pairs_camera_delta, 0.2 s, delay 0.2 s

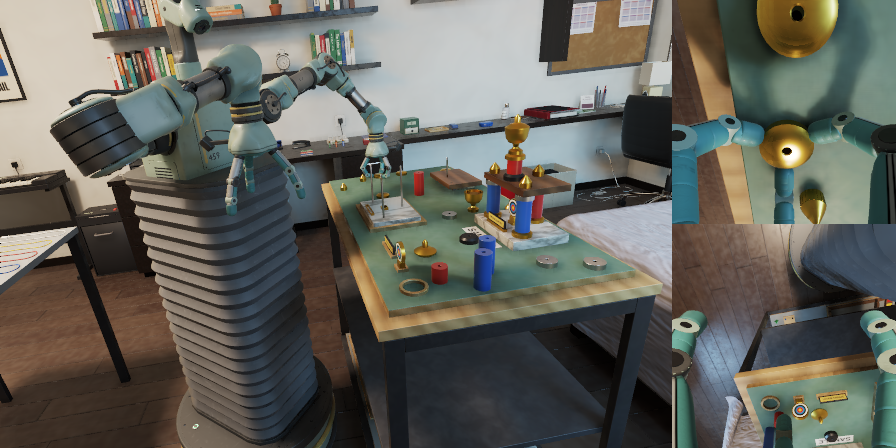R -152 -58 810, 10 92 37, 54 -36 76, 142, tips 0 -82 147, 71 41 147, -71 41 147. L 178 -196 1651, 10 92 37, 60 24 -76, 42, tips 0 31 133, 24 -13 132, -24 -14 132. Base. Camera 463, -10 -92 -37

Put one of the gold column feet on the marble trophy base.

R: position x=+0 y=+0 z=+0 rotation rx=+0.1 ry=+0.0 rz=+0.0 | L: position x=-7 y=-24 z=-40 grip=-15 thumb thumb_x=+0 thumb_y=-4 thumb_z=-2 index index_x=-7 index_y=+3 index_z=-3 middle middle_x=+7 middle_y=+4 middle_z=-3 | base forward=+0 left=+0 turn_left=+0.0
